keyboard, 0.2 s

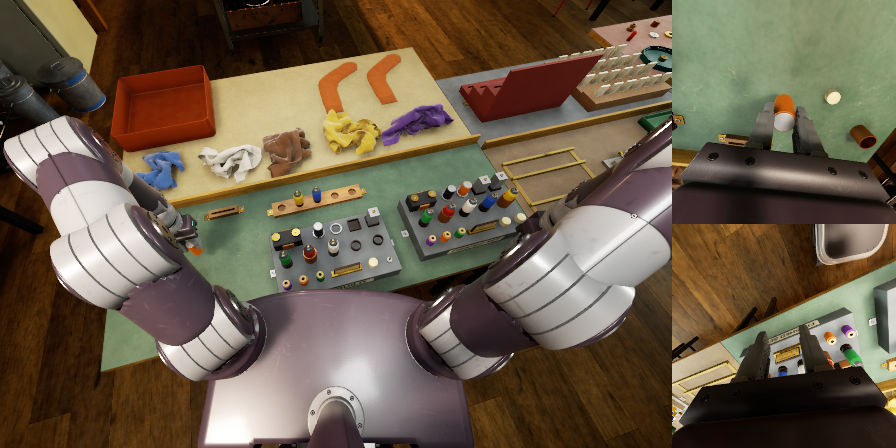R 450 634 263, 1 100 1, -100 1 -1, 41. L -421 753 328, -1 100 -1, -96 -1 -27, 28. Base. Head 0 62. Camera 866, 0 88 47, 100 0 0

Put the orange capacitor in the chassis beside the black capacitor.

L> d41 r7 w26 x27
